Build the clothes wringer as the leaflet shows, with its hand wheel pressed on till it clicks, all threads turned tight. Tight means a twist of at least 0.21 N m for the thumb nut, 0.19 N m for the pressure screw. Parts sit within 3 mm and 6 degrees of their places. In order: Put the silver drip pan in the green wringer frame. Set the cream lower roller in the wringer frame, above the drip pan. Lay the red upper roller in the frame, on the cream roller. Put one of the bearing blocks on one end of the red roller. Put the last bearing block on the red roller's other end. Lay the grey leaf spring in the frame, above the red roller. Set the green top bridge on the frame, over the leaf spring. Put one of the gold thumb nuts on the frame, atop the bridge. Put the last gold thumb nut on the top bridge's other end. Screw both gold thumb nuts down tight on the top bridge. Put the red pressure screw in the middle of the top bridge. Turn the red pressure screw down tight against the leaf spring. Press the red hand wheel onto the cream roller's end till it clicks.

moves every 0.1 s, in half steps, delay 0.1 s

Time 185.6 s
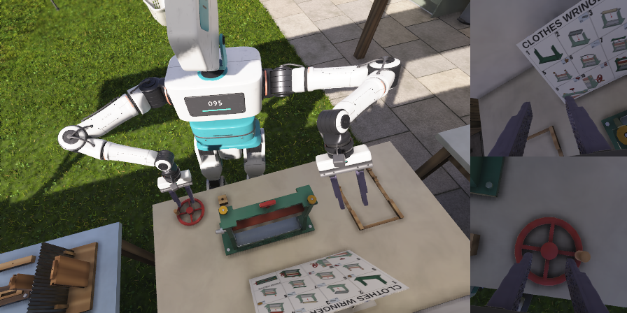C557 R424738344506597475403500476050e350645369 L572670308531579447406535498050e604625397

L500506500498498500500
hold
hold
R501518494
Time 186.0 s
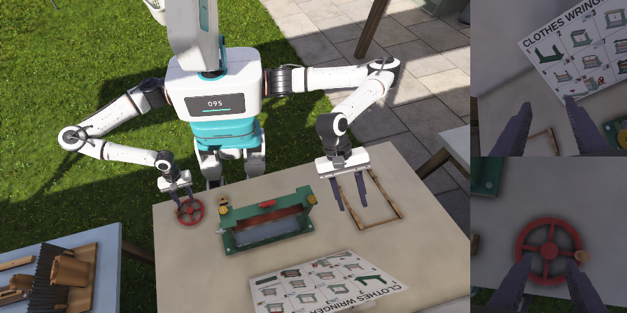C557 R424738344506597475403500476050e350645369 L572671308531579447406534497050e604625397

R502536490e512512486
R502544490
R502544488
R502540490
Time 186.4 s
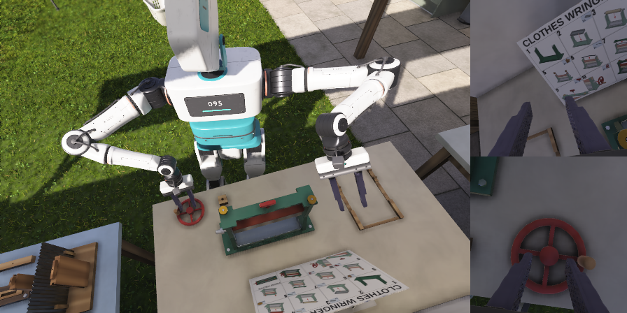C557 R424747341506597475403500476050e353649366 L572671308531579447406535497050e604625397

R503534491
R501520496
hold
hold
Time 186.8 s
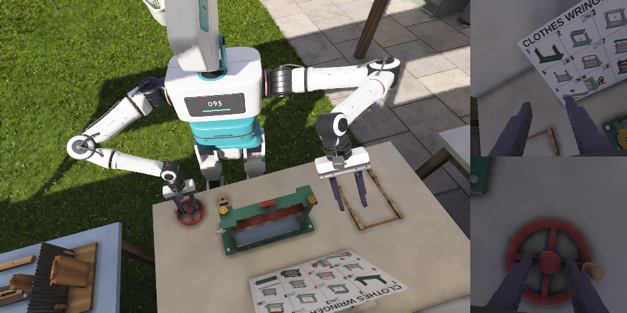C557 R425752340506597475403500476050e355651365 L572671308531579447406535497050e604625397

R500500500498500500460
R500500500498500500460
R500500500500500500460
hold
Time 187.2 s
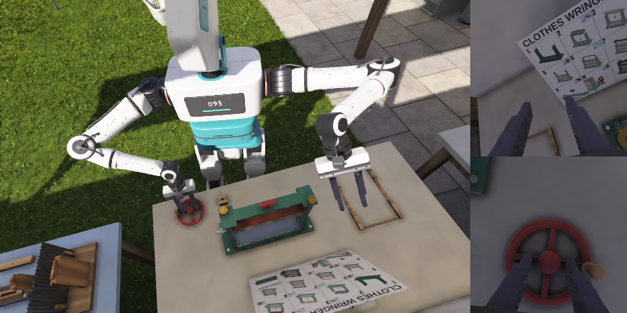C557 R425752340506597475403500476050e354652365 L572671308531579447406535497050e604625397

hold
R500498500500500500469
hold
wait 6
R502498500
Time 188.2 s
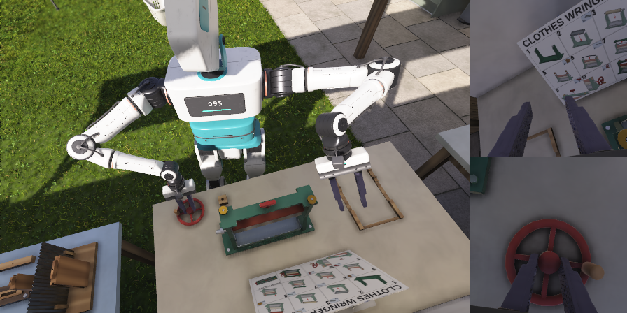C557 R425751340506597475403500476031e354651365 L572671308531579447406535497050e604625397

hold
R500498500
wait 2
R500468500
R500440500500500498500e489464510
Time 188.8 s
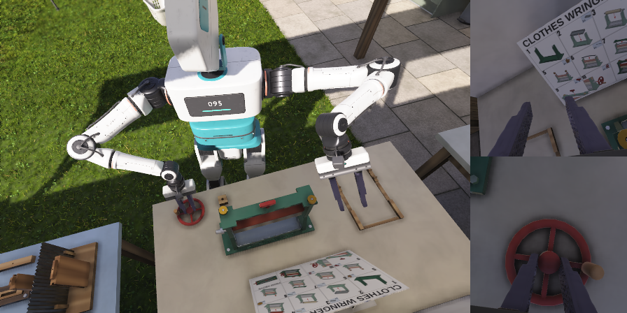C557 R425751340506597475403500476031e354650365 L572671308531579447406535497050e604625397

R504434499500502488500
R508444497500502476500
R514460486501502467500
R518474475503502465500
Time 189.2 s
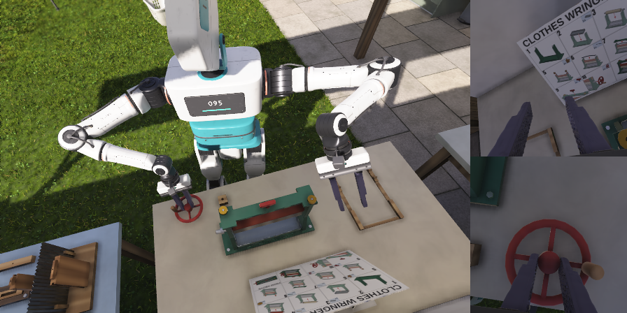C557 R426738340518595475403512477031e346644375 L572671308531579447406534497050e604625397

R521484468502502463500
R521488464502502463500
R521490464502502463500
R521490464502502463500
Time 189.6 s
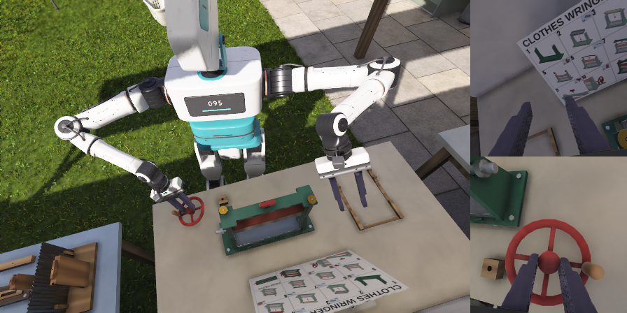C557 R431735333543587477410539479031e342645382 L572671308531579447406534497050e604625397

R521490464505502465500
R519490465507500465500
R519490465505500465500
R519490465504500463500
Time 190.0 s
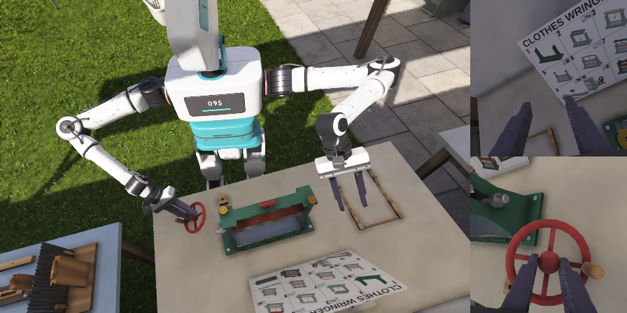C557 R435733325565573480424563482031e342649383 L572671308531579447406534497050e604625397

R521490466506498463500
R521488466509498464500
R521486466509498464500
R519486465509498464500
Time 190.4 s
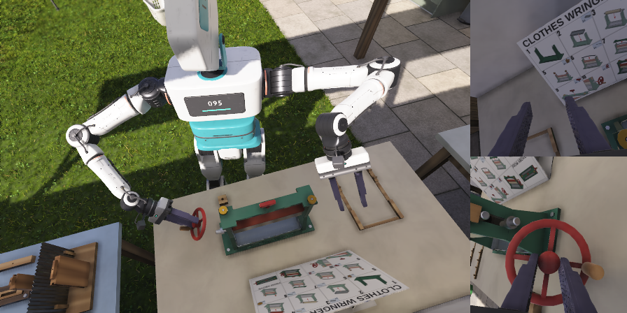C557 R439731318581557485441580485031e344658382 L572671308531579447406534497050e604625397

R519486467509498464500
R519486467509498464500
R519486469509496464500
R522488470509496464500
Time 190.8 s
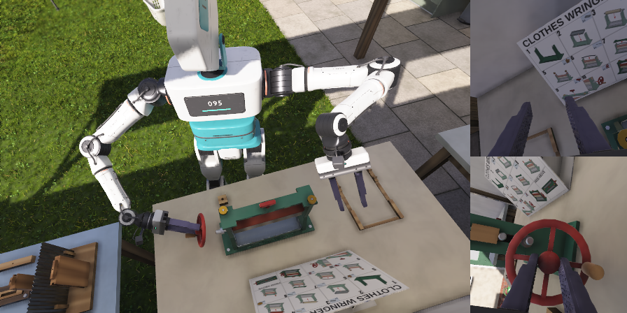C557 R443728310595530490469595491031e353673375 L572671308531579447406534497050e604625397

R526488474511494466500
R531488481511494468500
R535490493508496474500
R533494503505496481500
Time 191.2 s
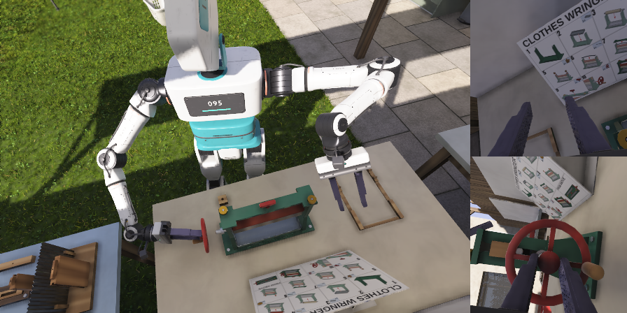C557 R448726305600508496491600497031e364681370 L572671308531579447406535497050e604625397

R519496503
hold
R500500500
hold
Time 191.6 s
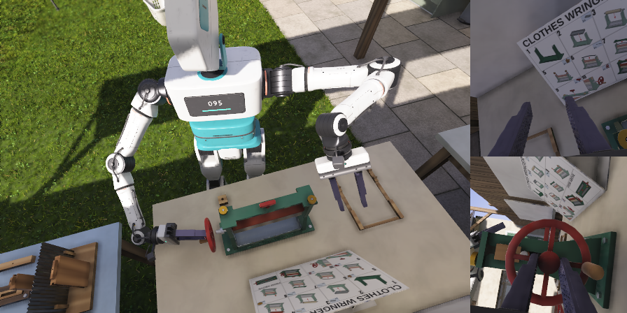C557 R453725305600500498500600499031e369684368 L572671308531579447406535497050e604625397

hold
R500498500500500498500
R507498503
R517500507502500500500
R522500509
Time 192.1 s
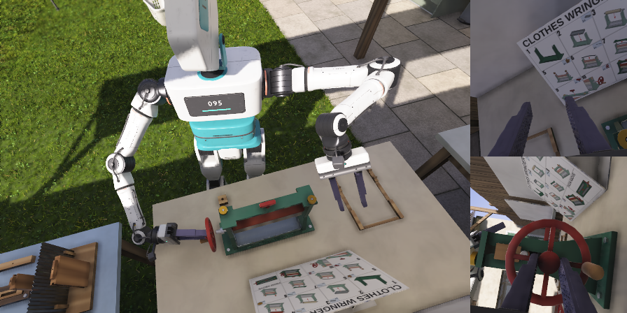C557 R454725306600500498500600500031e369685368 L572671308531579447406535497050e604625397

R517498507
R515498504
R513498504
R513498504
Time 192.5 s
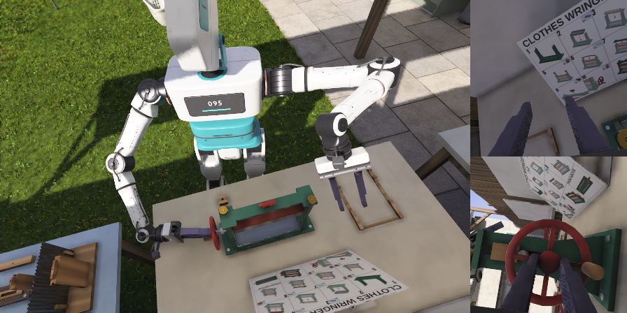C557 R458725307600500498500600500031e369685369 L572671308531579447406535497050e604625397

hold
hold
hold
R509498503
R519498503e501498496
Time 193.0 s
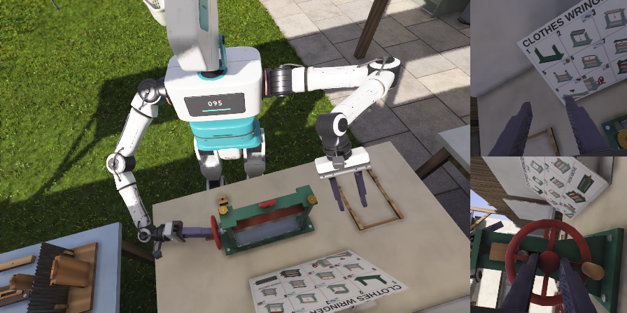C557 R459725307600500498500600500031e369685369 L572671308531579447406535497050e604625397

R523498505e501498496
R523498505
R528498508
R534498509
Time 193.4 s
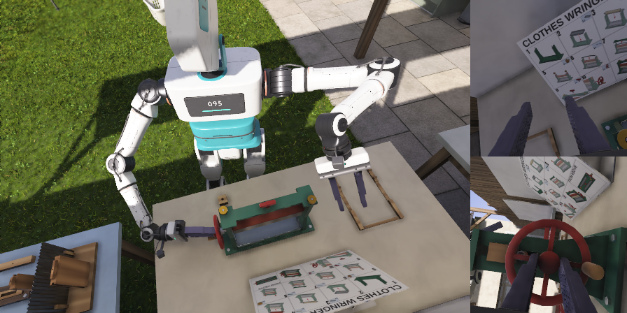C557 R461725308600500497500600500031e369685369 L572671308531579447406535497050e604625397

R534498511
R534498511 L506502501
hold
hold
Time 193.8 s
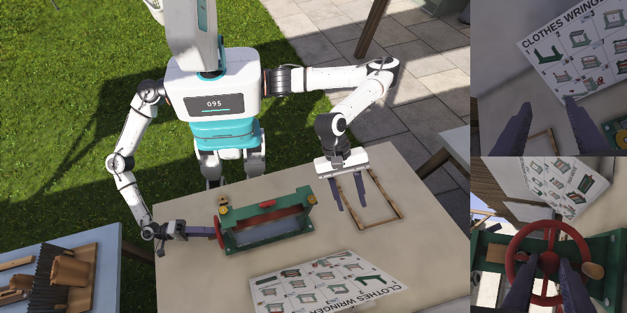C557 R462725308600500495500600500032e368685369 L572671308531579447406535497050e604625397

R545498513
R551498514 L502502500
R547498515
L504504499
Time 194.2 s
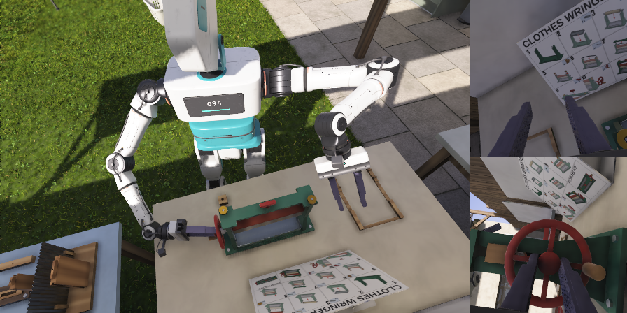C557 R463725308600500495500600500032e368685369 L572671308531579447406535497050e604625397

hold
hold
R532498511
R520498509
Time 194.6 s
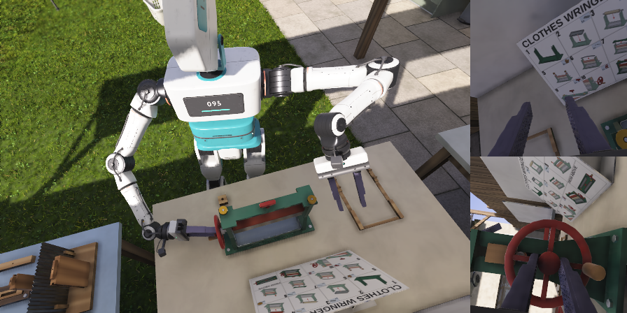C557 R463725308600500495500600500031e369686369 L572671308531579447406535497050e604625397

R507498505
R498498502
R496498501
R494498501 L498498498
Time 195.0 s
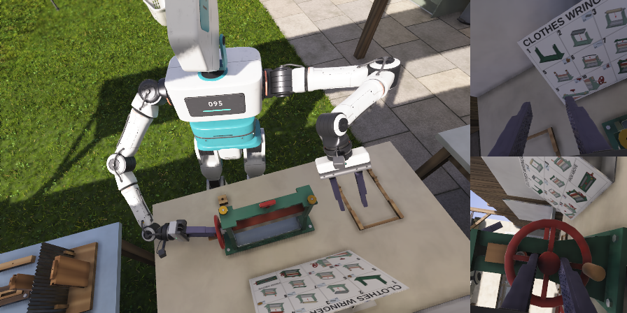C557 R463725308600500497500600500031e369686368 L573671308531579447406534497050e605625397

hold
L498500500
R498498500
hold
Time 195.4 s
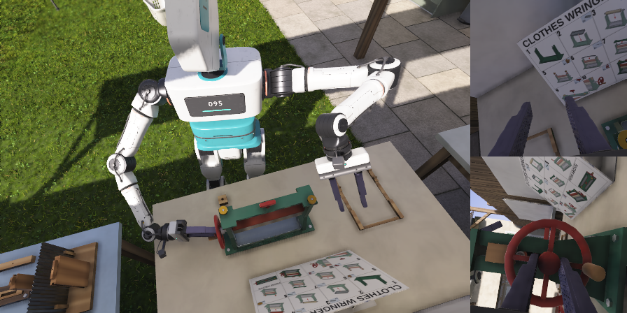C557 R463725308600500497500600500031e369686368 L572671308531579447406534497050e604625397

R498498500
hold
R500498500
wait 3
R500498500500500500517
R500500500
hold
hold
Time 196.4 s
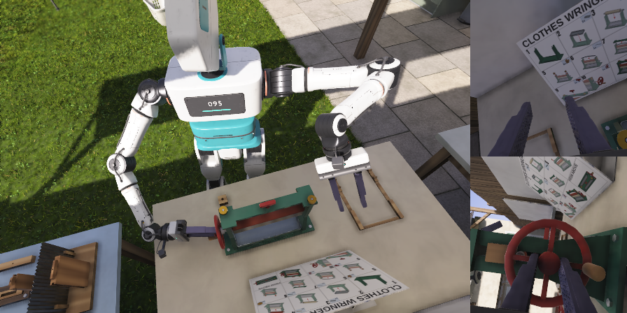C557 R463725308600500497500600500035e369686368 L572671308531579447406535497050e604625396

hold
hold
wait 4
R500502502
hold
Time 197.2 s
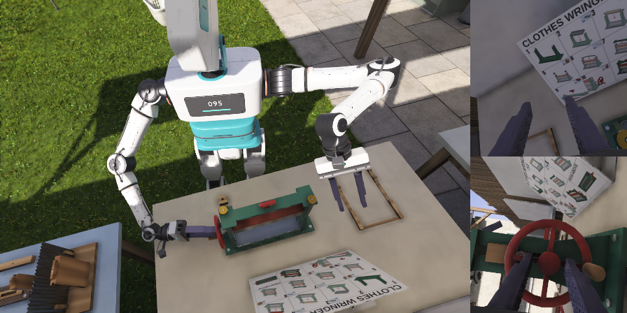C557 R463725308600500497500600500049e370686368 L572671308531579447406535497050e604625396

hold
R496500501
R474500500
R449498500500500500505
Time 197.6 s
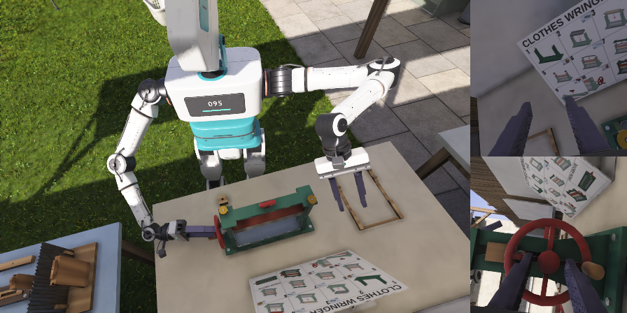C557 R462726308600500498500600500048e369686368 L572671308531579447406534497050e604625396

R429494501
R421490502500500500514
R419480502
R426470503500500498522
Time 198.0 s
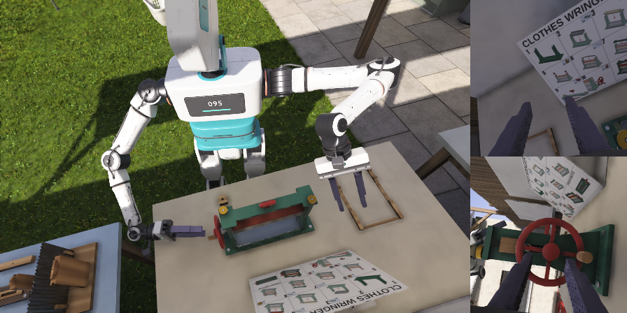C557 R446724308600500497500600500059e364683371 L572671308531579447406534497050e604625396

R442470503
R458476502
R478486499
hold
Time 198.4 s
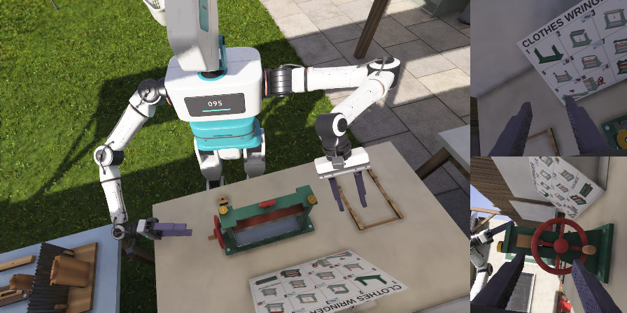C557 R434718309600500497500600500070e358679374 L572671308531579447406534497050e604625396

hold
hold
R500500500
hold
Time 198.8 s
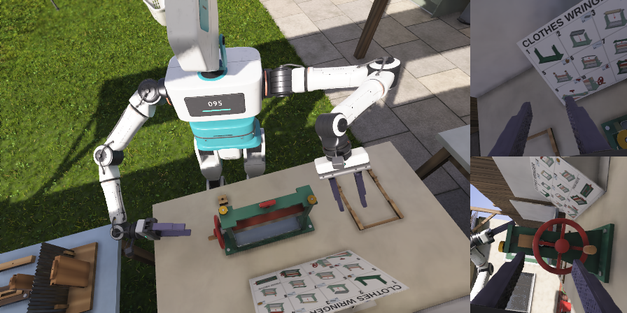C557 R434718309600500497500600500070e358679374 L572671308531579447406534497050e604625396

hold
hold
hold
hold
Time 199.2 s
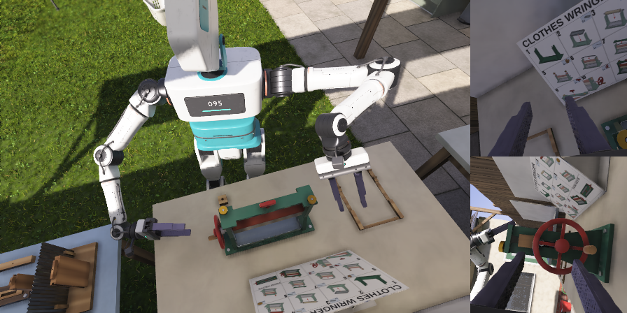C557 R434718309600500497500600500070e358679374 L572671308531579447406535497050e604625396

done
